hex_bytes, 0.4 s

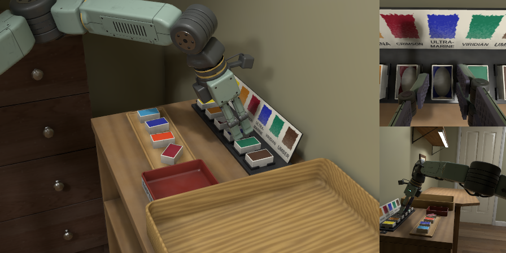R 102 497 820, 38 91 15, 38 0 -93, 37. Camera 1362, 0 52 85, 100 -1 0

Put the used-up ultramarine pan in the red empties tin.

7FF7FE810800800800DF4
